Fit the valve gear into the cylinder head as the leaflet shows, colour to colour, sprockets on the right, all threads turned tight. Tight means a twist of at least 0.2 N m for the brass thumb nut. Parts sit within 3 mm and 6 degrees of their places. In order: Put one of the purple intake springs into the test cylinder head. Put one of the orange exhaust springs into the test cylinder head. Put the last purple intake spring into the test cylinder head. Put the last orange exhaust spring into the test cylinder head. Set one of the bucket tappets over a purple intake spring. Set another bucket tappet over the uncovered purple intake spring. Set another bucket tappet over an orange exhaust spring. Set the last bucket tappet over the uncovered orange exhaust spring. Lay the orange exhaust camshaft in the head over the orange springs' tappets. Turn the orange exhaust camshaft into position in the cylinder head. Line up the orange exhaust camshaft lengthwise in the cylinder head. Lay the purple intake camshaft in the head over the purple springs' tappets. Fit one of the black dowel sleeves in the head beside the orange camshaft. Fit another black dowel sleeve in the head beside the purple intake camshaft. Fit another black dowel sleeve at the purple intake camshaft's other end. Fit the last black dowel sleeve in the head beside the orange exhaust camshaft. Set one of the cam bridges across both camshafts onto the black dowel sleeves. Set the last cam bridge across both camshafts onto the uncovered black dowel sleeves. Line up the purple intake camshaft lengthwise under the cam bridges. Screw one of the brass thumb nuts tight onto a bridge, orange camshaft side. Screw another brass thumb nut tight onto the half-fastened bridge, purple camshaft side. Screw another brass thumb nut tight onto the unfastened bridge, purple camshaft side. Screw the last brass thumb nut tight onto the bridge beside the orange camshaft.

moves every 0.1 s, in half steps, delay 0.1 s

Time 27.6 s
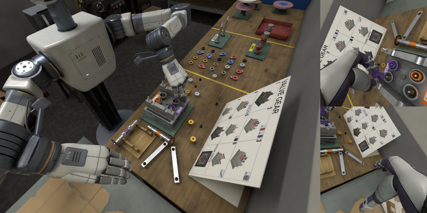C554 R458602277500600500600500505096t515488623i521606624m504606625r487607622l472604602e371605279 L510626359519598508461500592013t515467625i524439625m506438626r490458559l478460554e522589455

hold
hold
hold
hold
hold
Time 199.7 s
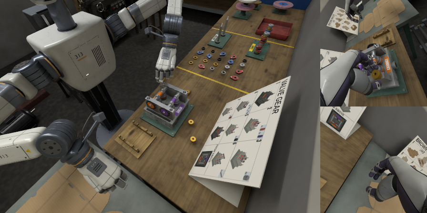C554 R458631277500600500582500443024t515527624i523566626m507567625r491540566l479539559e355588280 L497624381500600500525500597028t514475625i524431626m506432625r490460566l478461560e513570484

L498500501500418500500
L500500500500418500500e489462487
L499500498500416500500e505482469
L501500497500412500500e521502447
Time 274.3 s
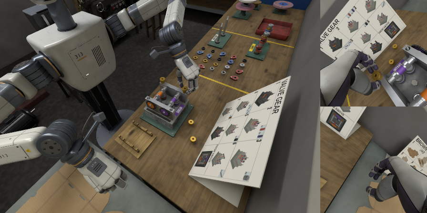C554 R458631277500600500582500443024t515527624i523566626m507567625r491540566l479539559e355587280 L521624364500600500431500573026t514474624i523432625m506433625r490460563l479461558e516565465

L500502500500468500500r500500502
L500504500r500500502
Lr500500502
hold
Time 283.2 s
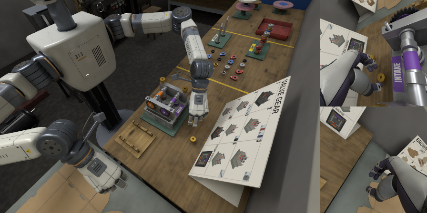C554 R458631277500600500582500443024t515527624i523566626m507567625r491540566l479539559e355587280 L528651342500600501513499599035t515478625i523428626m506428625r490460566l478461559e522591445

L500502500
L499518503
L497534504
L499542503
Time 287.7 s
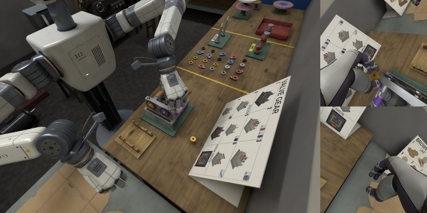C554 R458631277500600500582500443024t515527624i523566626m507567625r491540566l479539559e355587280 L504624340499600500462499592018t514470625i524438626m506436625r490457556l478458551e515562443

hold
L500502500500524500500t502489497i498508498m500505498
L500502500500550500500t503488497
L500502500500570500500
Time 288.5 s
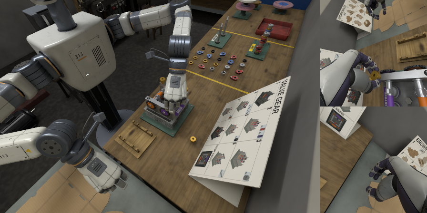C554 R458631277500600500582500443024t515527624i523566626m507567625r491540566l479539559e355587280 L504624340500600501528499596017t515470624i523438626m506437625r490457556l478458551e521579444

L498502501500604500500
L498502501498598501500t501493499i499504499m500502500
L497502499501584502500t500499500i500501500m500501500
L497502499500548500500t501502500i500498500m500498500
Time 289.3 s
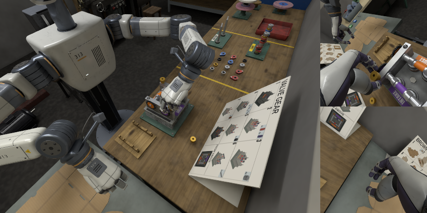C554 R458631277500600500582500443024t515527624i523566626m507567625r491540566l479539559e355587280 L504624340500600501575499566027t515475625i523433626m506432625r490457556l478458551e520591431

L500498500498396501500i500498499r500503504l500501503e504444567
L499496498497402499500m500499501r500502506l501502506
L497498499497406499500r500500504e490434525
L498500501498406501500i500501500r500500503l500500503
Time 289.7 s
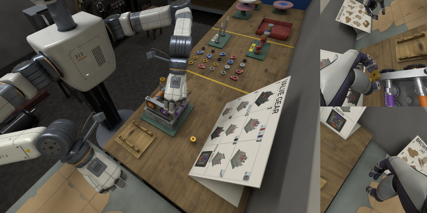C554 R458631277500600500582500443024t515527624i523566626m507567625r491540566l479539559e355587280 L504624340500600501513499599029t515475625i523431625m506432625r490460561l478460556e521581444

L500500500498406501500t500499500r500500502l500500502e480434487
L499500498500404500500r500500502l500500502e474432466
L501498497500400500500r500500502l501501502
L499498498500392500500r500500502e465450428
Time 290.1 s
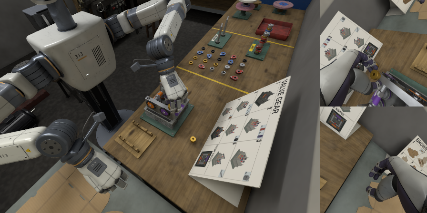C554 R458631277500600500582500443024t515527624i523566626m507567625r491540566l479539559e355587280 L504624341500600500457500590028t515475625i523432625m506431626r490459564l478460558e517568442

L500500500500388500500
L500500500500386500500e453468403
L499500498500384500500t500494499i500504500m500506499
L499500498502384499500
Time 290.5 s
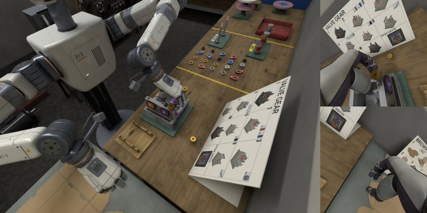C554 R458631277500600500582500443024t515527624i523566626m507567625r491540566l479539559e355587280 L504624341500600499403500524027t515474625i523432625m506432626r490459566l479461559e510559427

L498500501503392501500t500495500i500504500m500506500e455506413
L498502501501406502500t500501500i500504500m500504500
L498502501501438502500t501499500i501500500m500500499
L498502501501494502500t502494498i500501499m500501498r500500499l500500499
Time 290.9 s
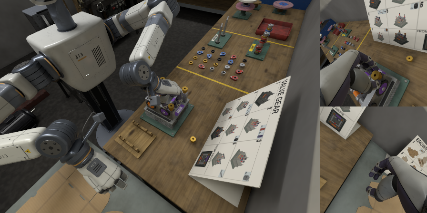C554 R458631277500600500582500443024t515527624i523566626m507567625r491540566l479539559e355587280 L504624340501600499410500456020t514472625i524436626m506438626r490459566l479461559e501560410

L500500500501546502500t502489497i499503499m500503498r500500497l500500497e514488529
L500500500501586502500t502488497i499505499m500504499l501500497
L500500500500606500500t500492498i499504499r500500497
L500500500500612500500t500494499m500503500r500500497l501499497e545500592
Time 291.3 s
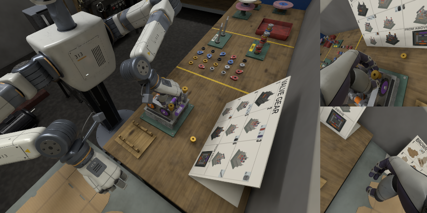C554 R458631277500600500582500443024t515527624i523566626m507567625r491540566l479539559e355587280 L504624340500600500400500491018t515470624i524436625m506437625r490460563l479461557e503559414

L500500500500614500500m500503499
L500500500500614500500r500500497l500500498
L500500500500612500500r500499497l500500498e542538591
L498500501500608500500
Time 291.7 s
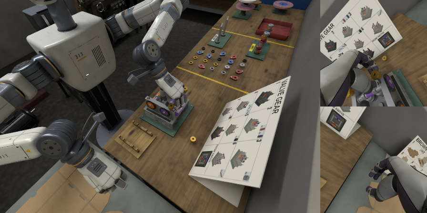C554 R458631277500600500582500443024t515527624i523566626m507567625r491540566l479539559e355587280 L504624341500600500425500566018t515470624i523436625m506437625r490460559l479460554e513562432

L497500499498602501500t499493498r500499498l500499498
L497500499499596503500t499492498i499505499m500504499
L498500501501590502500t500491497i499506498m500505498r499499498l500499499
L497500499500590500500t500494498i500504499m500504499l500499499e518572500
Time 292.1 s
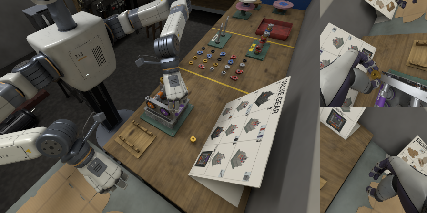C554 R458631277500600500582500443024t515527624i523566626m507567625r491540566l479539559e355587280 L504624341500600500485500599018t514469624i523435625m506437625r490459557l479460552e519571445

L497500499500594500500t500493498i500505499r500499499e516598474
L498500501500600500500t501491498m500505498e509604455
L496500502501606502500
L496500502500608500500t501493498i499503499m500504498
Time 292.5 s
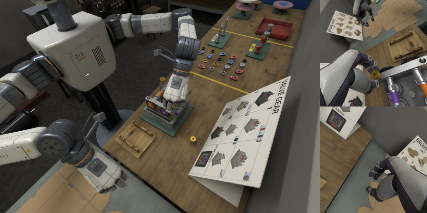C554 R458631277500600500582500443024t515527624i523566626m507567625r491540566l479539559e355587280 L504624340500600500550500587018t514469624i524436625m506437625r490458556l478459551e522589441

L496500502500596500500t500498500i500501500m500501500
L496500502500574500500t500501500i500499500m500499500
L496500502502518499500t500503500i500496500m500496500
L499500503501462497500e510494535
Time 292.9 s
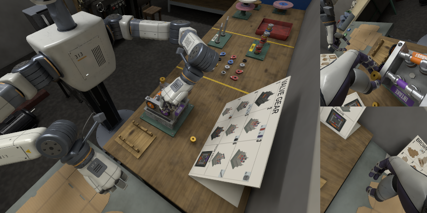C554 R458631277500600500582500443024t515527624i523566626m507567625r491540566l479539559e355587280 L504624340499600500589501546020t513472624i524436625m506437625r490458556l478459551e518595426

L501500502501418497500
L503500501500398500500e518474582
L500498500500394500500t501501500m500498500r500500503l500500502
L500498500499396498500r500501504l500501503
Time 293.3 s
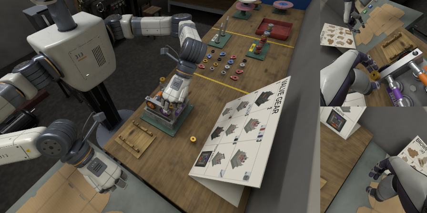C554 R458631277500600500582500443024t515527624i523566626m507567625r491540566l479539559e355587280 L504624340500600501551500586025t513473624i524432625m506433625r490458556l478459551e521592437

L498500501497400499500t501501500i500499500r500503504l501502506
L500500500498404501500r500501505
L500500500500404500500l500500503e495472489
L499500498500398500500r500500504l500500502
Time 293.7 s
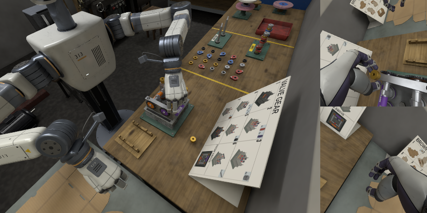C554 R458631277500600500582500443024t515527624i523566626m507567625r491540566l479539559e355587280 L504624341500600500484500599028t514474624i524432625m506432625r490460562l479461557e521584445

L498498496500392500500l500500502
L501498497500388500500t501500500
L499500498500386500500r500500501e470464412
L500500500500384500500e461460406
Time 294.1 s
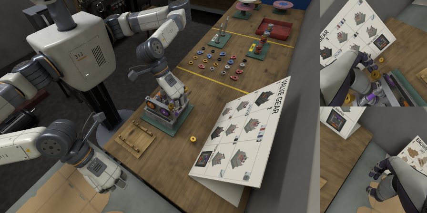C554 R458631277500600500582500443024t515527624i523566626m507567625r491540566l479539559e355587280 L504624341499600499420500561028t515474624i524432625m506432625r490460565l479461559e519578435

L500500500502386499500t500496500i500504500m500504500e453460403
L498500501504386500500e438444405
L497500499503390501500t500496500i500504500m500504500e429434414
L500498500502404499500t500496500i500505500m500504500e433444430
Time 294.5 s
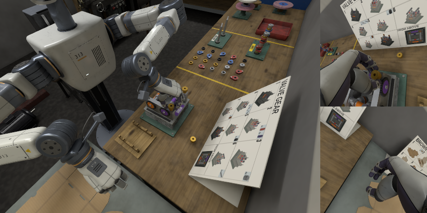C554 R458631277500600500582500443024t515527624i523566626m507567625r491540566l479539559e355587280 L504624341499600500401499485022t515472624i524435625m506435625r490460566l479461559e510569417

L500498500502430499500t500501500i500499500m500504500e452470452
L500498500500462500500t501500500i500501500m501500500
L500500500t501495498i499503499m500500499
Lt501490498i499505499m500502499r500500497l500500498
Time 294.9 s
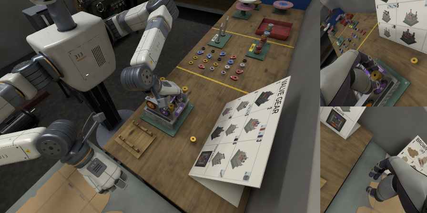C554 R458631277500600500582500443024t515527624i523566626m507567625r491540566l479539559e355587280 L504624340500600499416500446021t515472624i524435626m506437625r490460566l479461559e500562406

Lt501492498i499503499l501500497
hold
L501500502500520500500t501493498i500504499r500500497l501499498
L501500502500546500500l500500498
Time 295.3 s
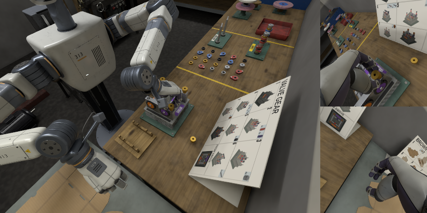C554 R458631277500600500582500443024t515527624i523566626m507567625r491540566l479539559e355587280 L504624340500600499415500447019t515470624i523436625m506437625r491460563l479460556e500562406

L501500502500576500500r500500497l500500498e525484552
L502500499500598500500m500502499r499500497l500500498
L502500499500610500500
L502500499500614500500i499504499r500499498l500499498e546508595
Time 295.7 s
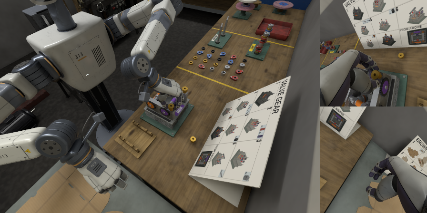C554 R458631277500600500582500443024t515527624i523566626m507567625r491540566l479539559e355587280 L504624340500600500400500501018t515470624i524436625m506437625r490460559l479460554e505560416

L500500500500614500500
L500500500500614500500e542530595
L500500500500610500500r499499499l500499499
L500500500498604501500i499505499m500503499
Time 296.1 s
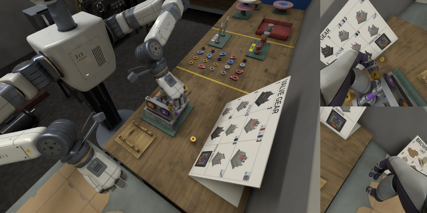C554 R458631277500600500582500443024t515527624i523566626m507567625r491540566l479539559e355587280 L504624341500600500425500566018t515470624i524436625m506437625r491459558l479459552e514563435

L499500498498598501500t500491498m500504499l500499499
L497500499500594500500t500490498i499506498m500504498r500499499e518546529
L497500499500590500500t500493499i499505499m500503499
L497500499500592500500t500494499i499504499r500499499e518588491
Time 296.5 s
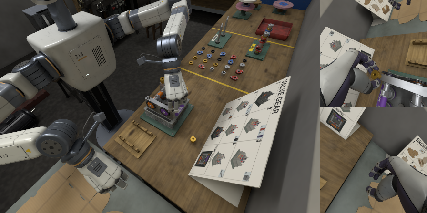C554 R458631277500600500582500443024t515527624i523566626m507567625r491540566l479539559e355587280 L504624340500600500493500600018t515469624i524436625m506437625r490458556l478458551e519573445

L497500499500596500500t501493498e515616466
L498500501500604500500i500504499
L498500501500610500500t501491498
L496500502500604500500t500496499i500503499m500502499
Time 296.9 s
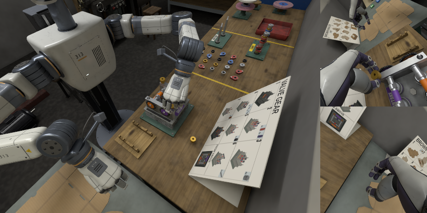C554 R458631277499600500582500443024t515527624i523566626m507567625r491540566l479539559e355587280 L504624340500600500558500582018t514470624i524436626m506437625r490457556l478458551e522591439

L496500502500590500500t500501500i499500500m500501500
Lt500502500i499497500m500498500
L498500501502490499500t500504500i500495500m500495500
L501500502502438499500i500496500e516494555
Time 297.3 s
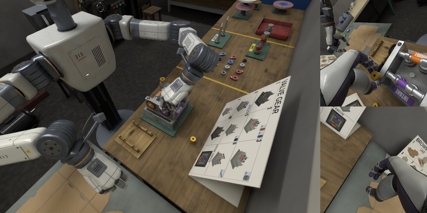C554 R458631277500600500582500443024t515527624i523566626m507567625r491540566l479539559e355587280 L504624340499600500589501545022t514473624i523435625m506436625r490457556l478458551e518595426

L502500504502404499500m500498500
L501500502499394498500t501501500i500499500m500499500r500501502l500501501
L500498500497396499500t501500500r500503503l501502505e509460569
L499498498498400501500r500502506l500501503
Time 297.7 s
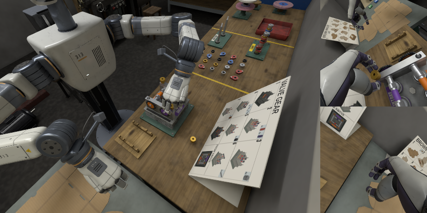C554 R458631277500600500582500443024t515527624i523566626m507567625r491540566l479539559e355587280 L504624341500600501544499590028t514475624i523432625m506432625r490458557l478459552e521592439

L499498498500402500500r500501504l501502505
L497502499500404500500r500500503l500501504
L500500500500398500500r500500502e495480480
L500500500500394500500r500500502
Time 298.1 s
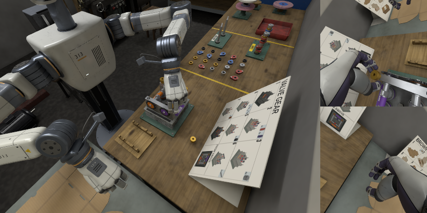C554 R458631277500600500582500443024t515527624i523566626m507567625r491540566l479539559e355587280 L504624341500600500476500597028t514475624i523431625m506432625r490460562l478461558e521583444

L501500497500390500500r500500502l501500501
L501498497500388500500r500500502l501500501
L499498498500384500500r500500502e464456408
L499500498502384499500t501498500i500503500m500502500e455452404
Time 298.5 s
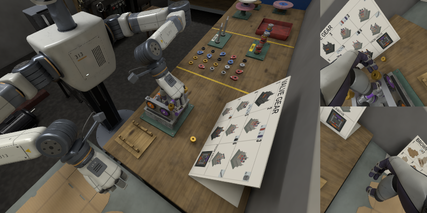C554 R458631277500600500582500443024t515527624i523566626m507567625r491540566l479539559e355587280 L504624340499600499415500553028t514475624i523431625m506432625r490460565l479461559e518579433

L499500498502384499500t501495500i500505500m500504500e443440406
L498502501503386501500i500505500e432434411
L498498501502398499500t500496500i500505500m500504500e432440424
L500498500502416499500t500501500i500501500m500504500e440454440
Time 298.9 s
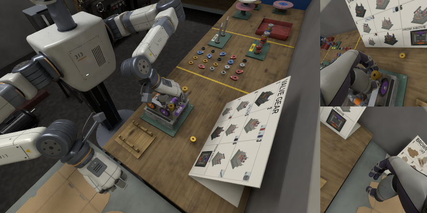C554 R458631277500600500582500443024t515527624i523566626m507567625r491540566l479539559e355587280 L504624340500600499403499475021t515472624i524436626m506436625r490460566l479461559e508567414

L500498500500466500500m500504501
L500498500500522500500t501496499i500503499m500501499e498478514
L501500502500570500500t501490498i499506499m500503498r500499498l500500498
L501500502500598500500t501492498i500505499m500502498r500500497
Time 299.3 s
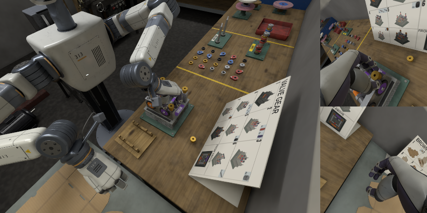C554 R458631277500600500582500443024t515527624i523566626m507567625r491540566l479539559e355587280 L504624340500600500407500464020t515472624i524437626m506437625r490460566l479461559e501560409

L500500500500612500500t500492498r500500497l501500497
L500500500500614500500t499491498i499505498m500503499r500500497
L500500500500616500500r500500497l501499498
L500500500500614500500t500490497i499506498r500500497l500500498e544536594
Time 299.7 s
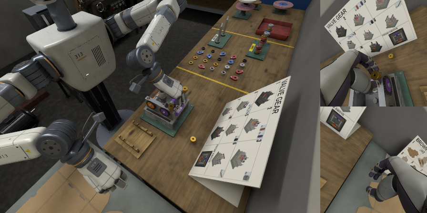C554 R458631277500600500582500443024t515527624i523566626m507567625r491540566l479539559e355587280 L504624340500600500408500540018t516470624i524437626m506437625r490460562l479461556e510560425

L501500502500610500500t500489497m500504498r500500497l500500498
L501500502499604503500l500500498
L500500500499600503500i499507498r500499497l500499498e524546553
L500498500498594501500t500490497l500499498
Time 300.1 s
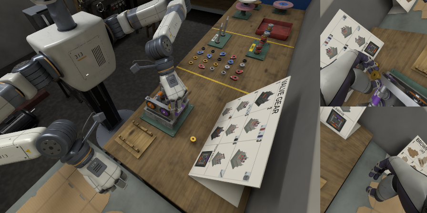C554 R458631277500600500582500443024t515527624i523566626m507567625r491540566l479539559e355587280 L504624340500600501462499592018t515470624i524437625m506437625r490460559l479460553e517569442

L500498500498588501500
L500498500500590500500e517582489
L500498500500596500500r500498499l500499499e514608464
L500500500501604502500e503600443
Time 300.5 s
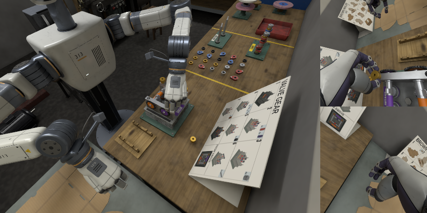C554 R458631277500600500582500443024t515527624i523566626m507567625r491540566l479539559e355587280 L504624340500600501525499597018t515470624i524437625m506437625r490459557l478459552e521580445

Re500502500 L500500500501610502500
L498500501500604500500t500495499i499503499m500502499
L498498501498588501500t500501500i500501500m500501500r500501500l500501501
L498498501498546501500t500502500i500498500m500498500
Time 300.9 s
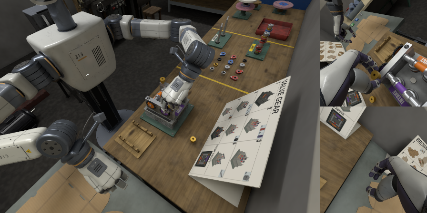C554 R458631277500600500582500443024t515527624i523566626m507567625r491540566l479539559e355587280 L504624340500600501583500556018t515470624i524437625m506437625r490457556l478458551e520595431

L498500501499488498500t500503500i500496500m500496500e504492513
L501500502501438497500i500496500
L501500502501406497500
L501500502500394500500i500498500r500501502l501500502
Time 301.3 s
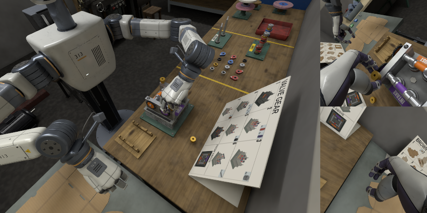C554 R458631277500600500582500443024t515527624i523566626m507567625r491540566l479539559e355587280 L504624340500600501574499568025t515474624i524433625m506433625r490458556l478459552e520594430

L500500500498394501500t500501500m500499500r500501506l500500503e509462569
L500498500498400501500l500501503
L497498499500404500500l501502503
L497500499500404500500r500500502l501502503e496466502
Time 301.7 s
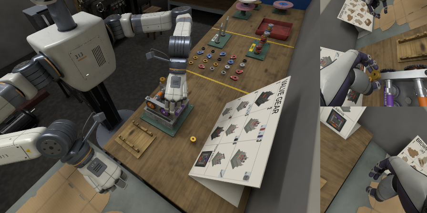C554 R458631277500600500582500443024t515527624i523566626m507567625r491540566l479539559e355587280 L504624341500600500510500600027t515474624i524432625m506432625r491460562l478460555e522588444

L499500498500400500500r500500502l501501503e495484476
L501500497500396500500
L501500497500390500500r499500502
L499498498499386498500r499500502l500500501e475458421
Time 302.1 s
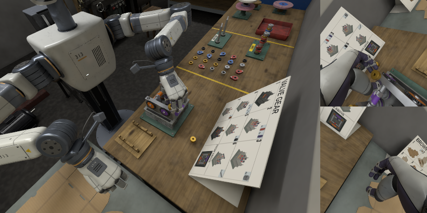C554 R458631277500600500582500443024t515527624i523566626m507567625r491540566l479539559e355587280 L504624340499600500442499582027t515474624i524432625m506432625r491460564l479462558e521583440

L498500501500386500500e465456410
L500498500502386499500t500498500i499503500m500501500r500500501l500499501e458460405
L500500500503384501500t500495500i499505500m500504500e445444405
L499500498502384499500i500505500e427420409
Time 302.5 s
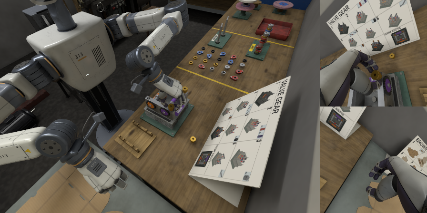C554 R458631277500600500582500443024t515527624i523566626m507567625r491540566l479539559e355587280 L504624340499600499401500516026t515474624i524433625m506432625r490460566l479461559e515575424

L500498500502396499500t500496500i500505500m500504500e427428424
L498498501502416499500t500501500i500501500m500504501e438452441
L500498500500446500500m500504501e460472464
Lt500498499i499503499m500500499
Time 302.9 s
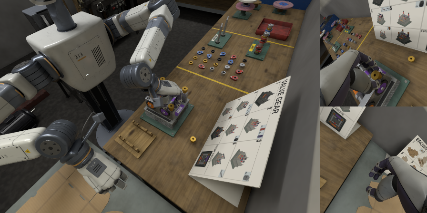C554 R458631277500600500582500443024t515527624i523566626m507567625r491540566l479539559e355587280 L504624340501600500413500450021t515472625i524436626m506437626r490460566l479461560e501562408

Lt501492498i499505498m500501498r500500499l500500499
Lt501490498i499506499m500502498r500500497l501500497
Lt501492498i500504499
L500500500500508500500t501492498i500506499r500500497
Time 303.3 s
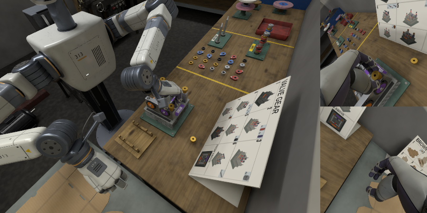C554 R458631277500600500582500443024t515527624i523566626m507567625r491540566l479539559e355587280 L504624340500600499416500446019t515471624i524437626m506437625r490460564l479461558e499560406

L500500500500532500500t501492498i499506498m500503499r500500497l500500498
L501500502500560500500l500500498
L501500502500588500500r500500497l500499498e531484563
L500500500500606500500t500491498r500499497l501499498
